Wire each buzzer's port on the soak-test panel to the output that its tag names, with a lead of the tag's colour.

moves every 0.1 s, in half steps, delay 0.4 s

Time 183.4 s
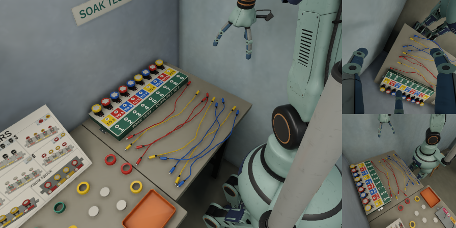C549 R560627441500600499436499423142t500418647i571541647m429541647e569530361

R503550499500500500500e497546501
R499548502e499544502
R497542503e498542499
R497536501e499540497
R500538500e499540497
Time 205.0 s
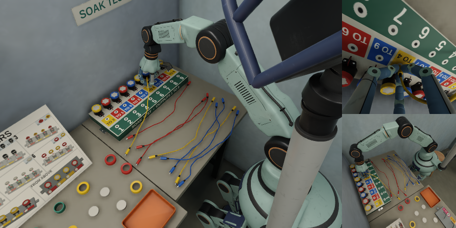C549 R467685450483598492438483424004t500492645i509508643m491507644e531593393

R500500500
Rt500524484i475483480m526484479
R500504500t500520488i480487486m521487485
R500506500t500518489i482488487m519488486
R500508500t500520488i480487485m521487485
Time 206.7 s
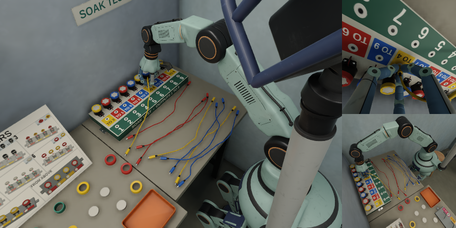C549 R467685450483598492438483424004t500492645i509507644m491506644e531593393

R498506499
R498508499
R497506501
R497504501
R499504502
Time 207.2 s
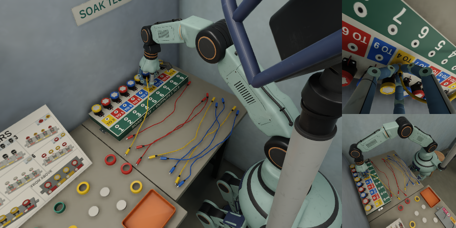C549 R467685450484598492438483424004t500492645i509507643m491506644e531593393

R501502503
R502500501
R502502501
R503500499t500524484i476484481m525485480
Rt500520488i481487486m521488486
R503502499t500519488i482487487m519488487
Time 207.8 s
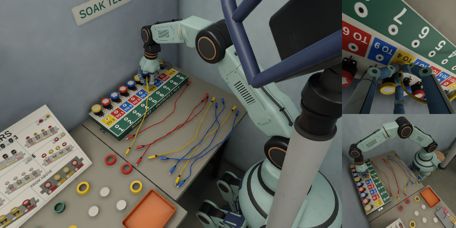C549 R467685450484598492438483424004t500492645i509507643m491506644e531593393

R504506499t500521486i479486484m522487484
Rt500524484i476484481m525485480
R503506499t500526482i474482478m528484477
hold
R501504496
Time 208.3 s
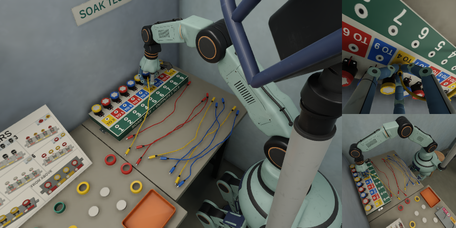C549 R467685450483598492438483424005t500491646i509507644m491506644e531593393

R502502494
hold
R499500496
R499502497
R499504497
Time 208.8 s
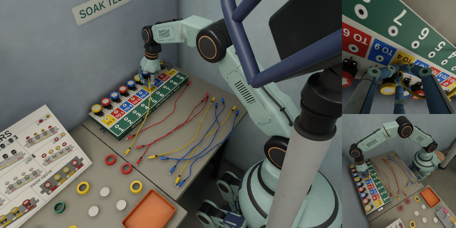C549 R468685450483598492438483424004t500492645i509508644m491506644e531593393

R498506499
hold
R499508497
R497506497
R495504496i473483477m527484479
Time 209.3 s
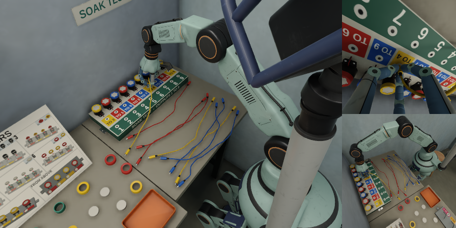C549 R468685450483598492438483424004t500492645i509507644m491506644e531592392

R493504496
R493502496
R496502499
R499504502
hold
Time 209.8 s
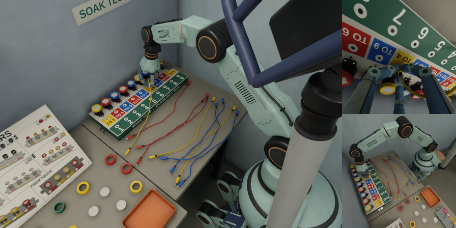C549 R467685450483598492438484424004t500492645i509507644m491506644e531593393

R498506499
R498508499
hold
R496504501
R493504502
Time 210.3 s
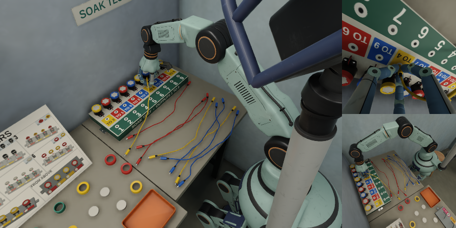C549 R467685450484598492438484424004t500492645i509508644m491506644e531593393

hold
R499502502
hold
R498504499i474482477m528484477
R498506499
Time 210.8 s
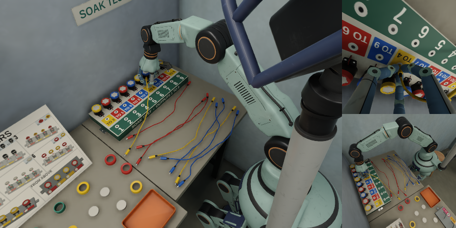C549 R467685450484598492438483424004t500492645i509508644m491507644e530594393

R498508499
hold
R499506502
R501504503
hold
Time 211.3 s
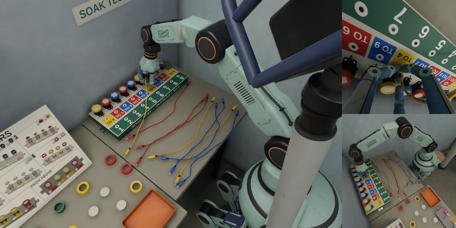C549 R467685451484598492438483424004t500492645i508508643m491507644e531594393

R501504503
R503502503
R504502501
R504500499
hold
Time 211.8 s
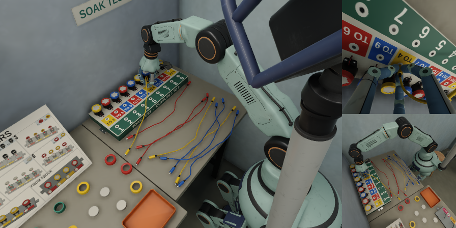C549 R467685451483598492438483424004t500492645i508508643m491507644e531594393

R506502502
R506504502
R502506501
hold
R500508500
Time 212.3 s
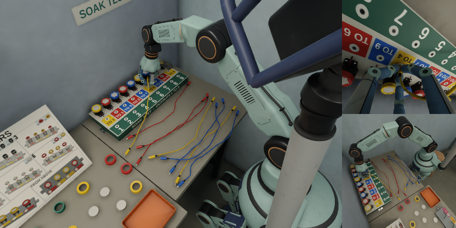C549 R468685451483598492438483424004t500492645i508508643m491507644e531593393

hold
R502510501
hold
R500508500
hold
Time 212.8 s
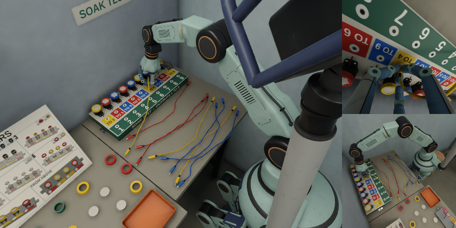C549 R468685451483598492438483424004t500492645i508508643m491506644e531593393

hold
hold
R503504499i475481478
hold
hold
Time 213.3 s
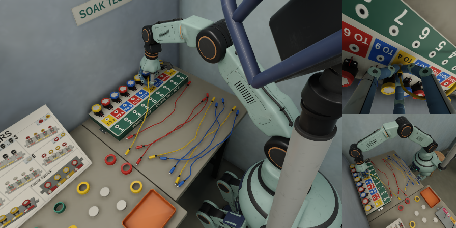C549 R468685451483598492438483424004t500492645i508508643m491506644e531593393

R501506498
R500508500
hold
R501508498
R504506495
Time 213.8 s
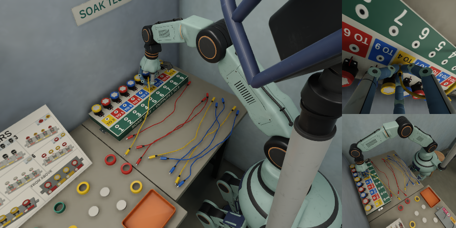C549 R468685451483598492438483424004t500492645i508508643m491506644e531593393

hold
R502504494m529485477
R502502494
R501502498
R500504500
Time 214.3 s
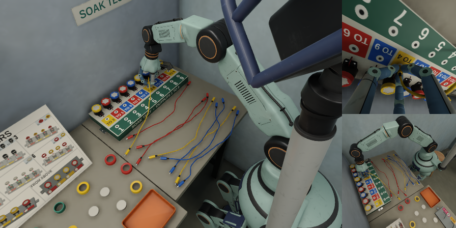C549 R468685450483598492438483424004t500492645i508508643m491506644e531593393

R501506498
R501508498
hold
R499506497
R498504493
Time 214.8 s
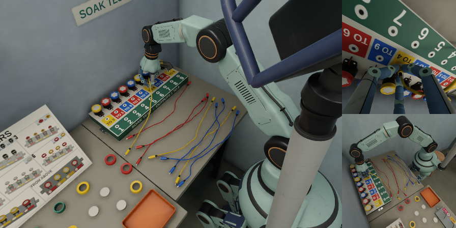C549 R468685450483598492438483424004t500492645i509508644m491507644e531592393

hold
R496502492
R498502495
R498504499
R500506500
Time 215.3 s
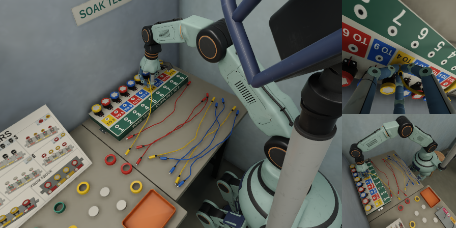C549 R468685450483598492438483424004t500492645i509508644m491506644e531592392

hold
R499508497
hold
R495504496i473481476m528485478
R493504496
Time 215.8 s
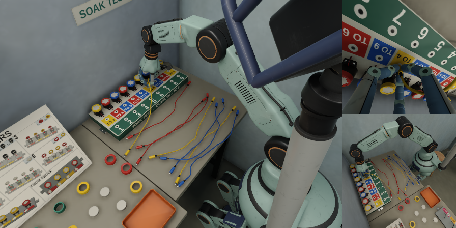C549 R467685450483598492438484424004t500492645i509508644m491507644e531593392

R494504494
R493502496
R496502501
R497504501
R498506499
R498508499
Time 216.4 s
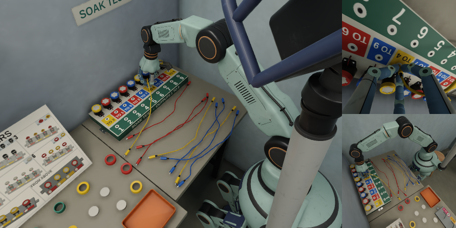C549 R467685450484598492438484424004t500492645i509508644m491507644e531593392

hold
R496506499
R494504500
R492504499
R492502499
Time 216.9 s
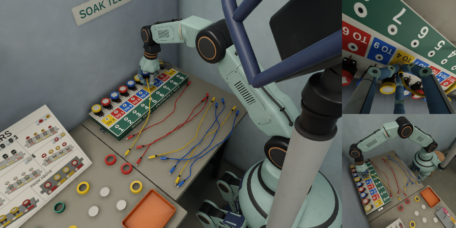C549 R467685450484598492438484424004t500492645i509508644m491507644e531593393

R496502501
R500504500
R500506500
hold
R498508499
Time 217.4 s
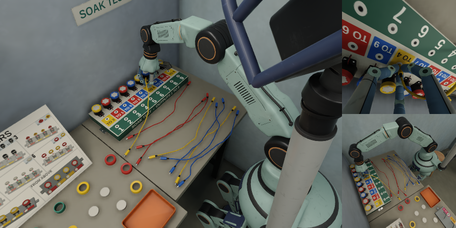C549 R467684450484598492438484424004t500492645i509508644m491507644e530594393

hold
R495504502
Ri473482476m528484477
R495504502
R499502504
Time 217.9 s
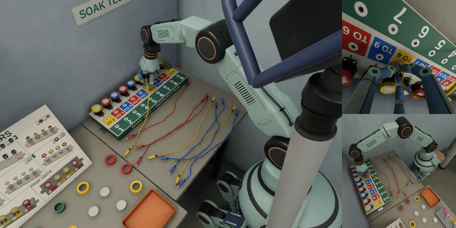C549 R467685450484598492438483424004t500492645i509508644m491507644e531594393

R499502502
R500504500
R498506499
hold
R500508500
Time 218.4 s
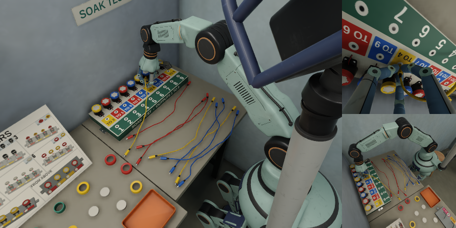C549 R467685451484598492438483424004t500492645i509508644m491507644e530594393

R499506502
R499504504
R499504502
R500506500i473483478
hold
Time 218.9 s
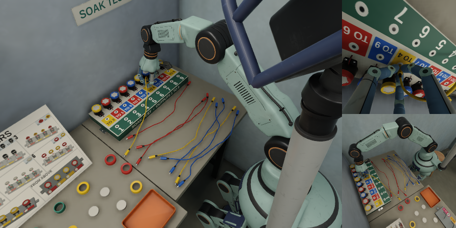C549 R467685451483598492438483424004t500492645i509508643m491507644e531594393

R500508500
hold
R499508502
R501506503
hold
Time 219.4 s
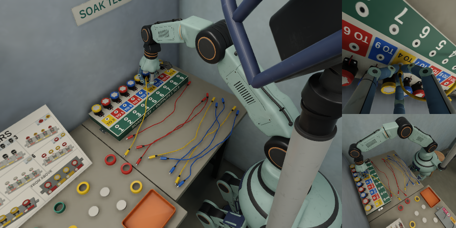C549 R467685451483598492438483424004t500492645i509508643m491507644e531594393

hold
R500506500
hold
hold
R503506503
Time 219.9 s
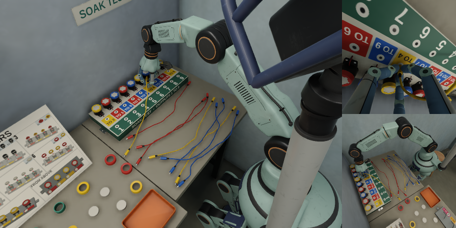C549 R467685451483598492438483424004t500493645i508508643m491507644e531594393

R502504501
hold
R500506500
hold
R500508500
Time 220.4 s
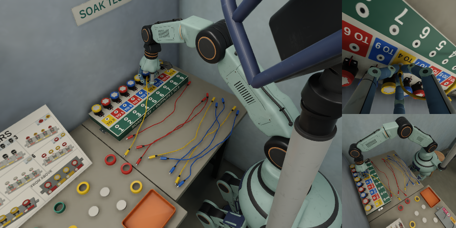C549 R467685451483598492438483424004t500493645i508508643m491507644e531594393

R502508501
R504506501
R502504501
R500506500
hold
R502508501i474482478m529485476
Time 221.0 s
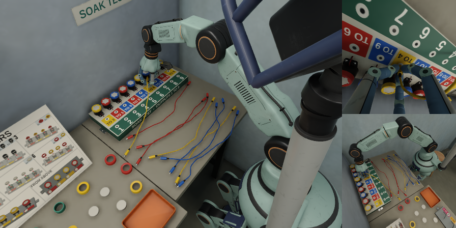C549 R467685451483598492438483424004t500493645i508508643m491507644e531593393

hold
hold
R504504499
R503504499
R500506500
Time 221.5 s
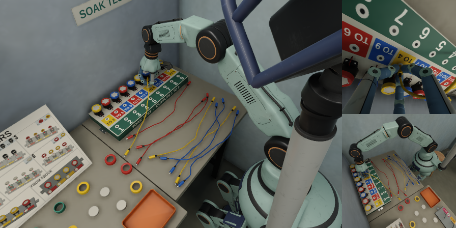C549 R468685451483598492438483424004t500493645i508508643m491507644e531593393

R500508500
hold
R502510501
hold
hold
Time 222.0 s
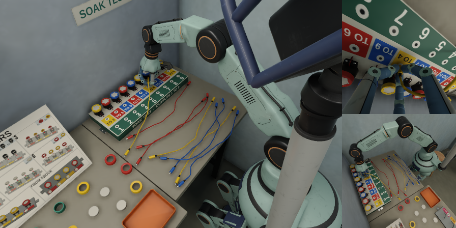C549 R468685451483598492438483424004t500493645i508508643m491507644e531593393

R501504498
R501498498
R501488498
R499476497
R499466497
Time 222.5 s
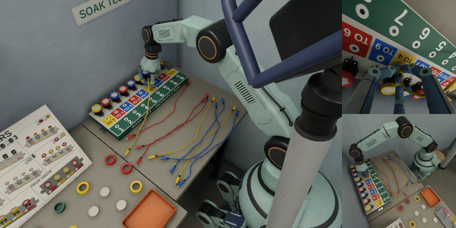C549 R468685451483598492438483424004t500493645i508508643m491507644e531593393

R498468499t500520487i479484484m524489483
R498478499t500517489i482486487m521491486
R498486499
Ri481486486
hold
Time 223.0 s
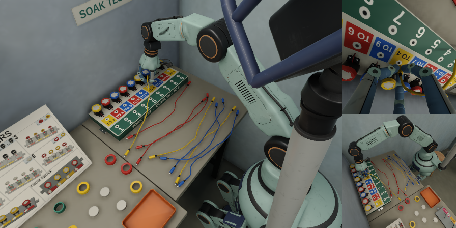C549 R468680450483598492438483424004t500493645i509508644m491507644e532591392

hold
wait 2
R500504500
R497510501501500498500
R496518501
R496522501503500499500
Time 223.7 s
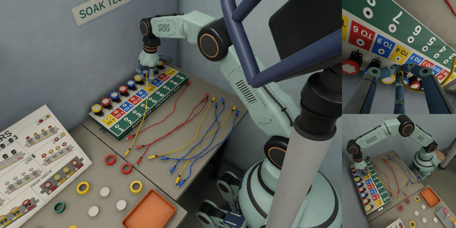C549 R467677450484598492438483424005t500492645i510508644m492507644e532591391

R497522501503500499500
R497518501
R499516502
R500514500
R500510500i480487485m520490487
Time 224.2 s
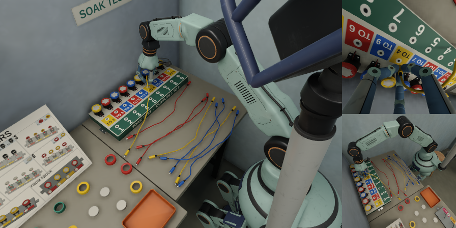C549 R466681450485599493438485423005t500492645i510508644m492507644e531592392

R500508500t500519488i479486484m521489485
Rt500521486i476485481m524487482
Rt500524484i473483478m527485479
Rt500525482i472482476m528485477
R501508498
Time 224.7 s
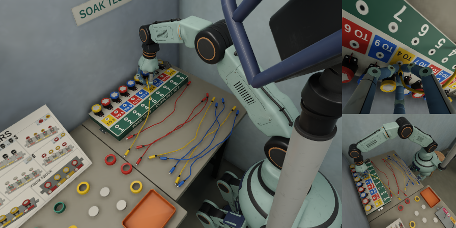C549 R466684451485599494438485423005t500492645i509508644m491507644e530594392

hold
hold
hold
R500510500
R500514500
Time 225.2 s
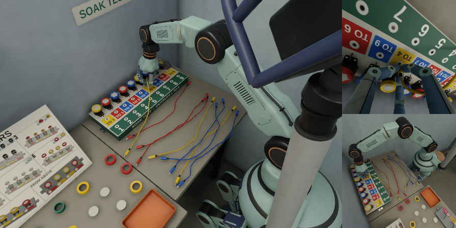C549 R466684451485599494438485423004t500493645i509508644m491507644e530594392

R500518500
R500524500
R500526500t501524484
R499528497i474482478m527482477
hold
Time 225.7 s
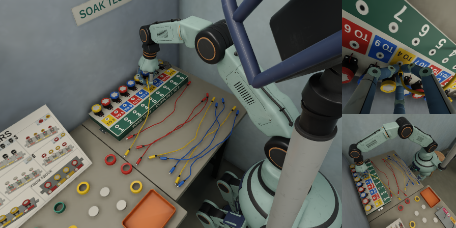C549 R466684451484599494438485423004t500493645i509508644m492507644e530594393

hold
hold
hold
hold
R498520499
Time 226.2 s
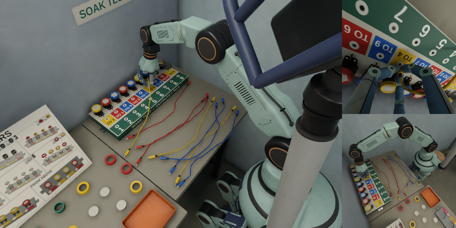C549 R466684451484599494438485423004t500493645i509508643m491507643e530594393

R498512499
R498504499
R501498498
R501498498
Rt500523484i476484481m525485480
Rt500518489i482487488m519488487
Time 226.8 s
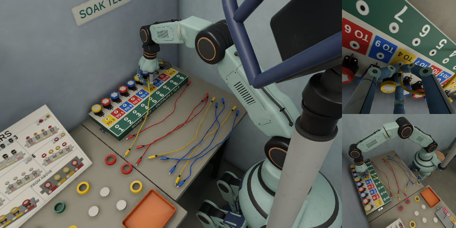C549 R466684451484599494438485423004t500492645i509508643m491506643e530594393

hold
Ri482487487
R500502500m520488486
R500506500
R500508500
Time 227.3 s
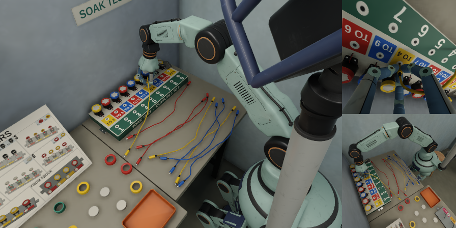C549 R466684451485599493437485423004t500492646i509508644m491506644e530593392

R500510500t500521486i478485483m523486483
Rt500523485i476484481m525485480
R500508500t500525482i473482477m528483476
R500504500
R497504501m528483477
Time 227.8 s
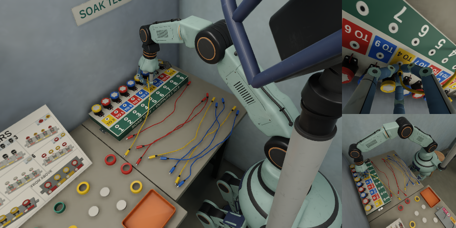C549 R466684451485599494438485423005t500492646i509508644m491506644e530593393

R500504500
R503502499
R503502499
R501502498
R497500497
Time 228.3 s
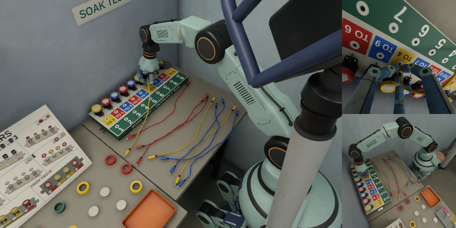C549 R466684451485599493437485423004t500492645i509508644m491506644e530594393

hold
R500504500t500523485i476484480m525485480
R502506501t500517490i482487487m520488487
Rt500519488i480486485m521488485
R499508502t500521486i477484482m524486482
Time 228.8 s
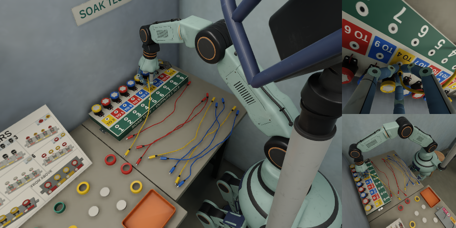C549 R466684450485599493437485423004t500492645i509508644m491506644e530593392

R497506501t500524484i475483479m527484478
R497504501t500525482i474482477m528484476
R497504503
R499502504t500525483
R501500504
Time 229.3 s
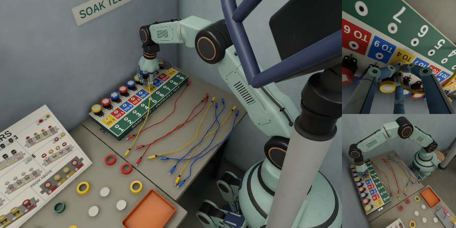C549 R466684450485599493438485423004t500492645i509508644m491506644e530593392

R499502504
R499504502t500520487i479485484m523487483
R500506500t500519488i481486486m521488485
R501506498t500521486i478485482m524486481
Rt500524484i475483479m527484478
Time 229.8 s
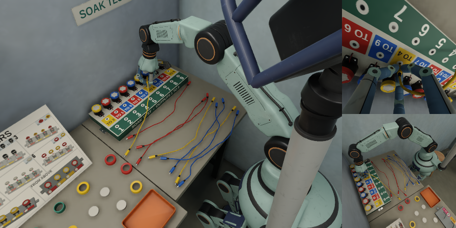C549 R466684451485599493437485423004t500492645i509508643m491506644e530594393

R499504502t500525483i474482478m528484477
R502502501
hold
R504500499
R504502499
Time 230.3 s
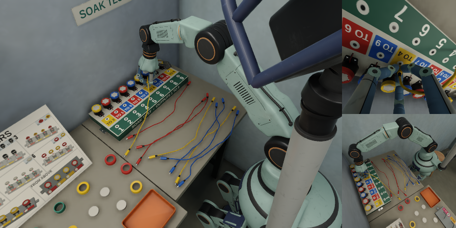C549 R466684451485599493437485423004t500492645i509508643m491506644e530594393

R503504499t500523485i476484481m526485480
R500506500t500517489i482487487m520489486
Rt500520487i479485484m523487483
R498506499t500522485i476484481m526485480
R499508497t500525483i474482478m528484477
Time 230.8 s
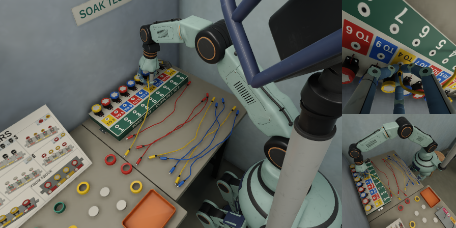C549 R467684451485599493437485423004t500492645i509508643m491506644e530593393

hold
R498508499
hold
R498508499
hold
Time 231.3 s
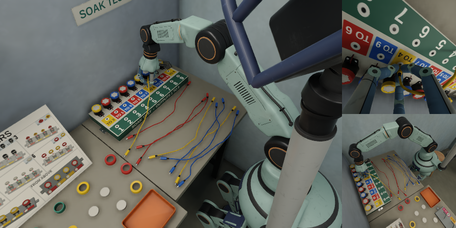C549 R467684451485599493437485423004t500492645i509508643m491506644e530593393

R500510500
R498512499
R498512499
R498514499
R498514499498500499500
R498516499
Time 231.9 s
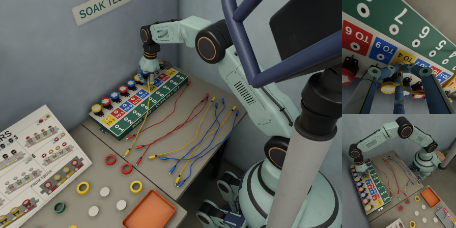C549 R467684451485599493438485423004t500492645i509507643m491506644e530593393

hold
R498512499498500499500
R498510499
hold
R498508499500500500500
